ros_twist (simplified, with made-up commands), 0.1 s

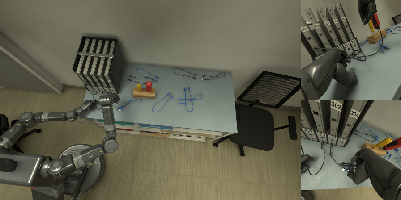R 557 -430 153, -19 21 -96, 90 -35 -26, 0, tips 16 40 106, 19 55 108, 7 45 62, -10 43 56, -22 42 51. L 561 -270 30, 38 -52 -77, -73 34 -59, 12, tips 18 -28 106, 17 -68 108, 6 -43 74, -10 -41 63, -22 -40 57. Base. Camera 152 -770 1354, 35 3 -93, 10 -99 1

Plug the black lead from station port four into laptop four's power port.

right_twist: {linear: {x: 0.000, y: 0.000, z: 0.000}, angular: {x: 0.00, y: 0.00, z: 0.00}}
right_gripper: {position: 0.000}
right_thumb: {thumb_x: 0.000, thumb_y: 0.000, thumb_z: 0.000}
right_index: {index_x: 0.000, index_y: 0.000, index_z: 0.000}
right_middle: {middle_x: 0.000, middle_y: 0.000, middle_z: 0.000}
right_ring: {ring_x: 0.000, ring_y: 0.000, ring_z: 0.000}
right_little: {little_x: 0.000, little_y: 0.000, little_z: 0.000}
left_twist: {linear: {x: 0.000, y: 0.000, z: 0.000}, angular: {x: 0.00, y: 0.00, z: 0.00}}
left_gripper: {position: 0.012}
left_thumb: {thumb_x: 0.000, thumb_y: 0.000, thumb_z: 0.000}
left_index: {index_x: 0.000, index_y: 0.000, index_z: 0.000}
left_middle: {middle_x: 0.000, middle_y: 0.000, middle_z: 0.000}
left_ring: {ring_x: 0.000, ring_y: 0.000, ring_z: 0.000}
left_little: {little_x: 0.000, little_y: 0.000, little_z: 0.000}
cmd_vel: {linear: {x: 0.000, y: 0.000}, angular: {z: 0.00}}
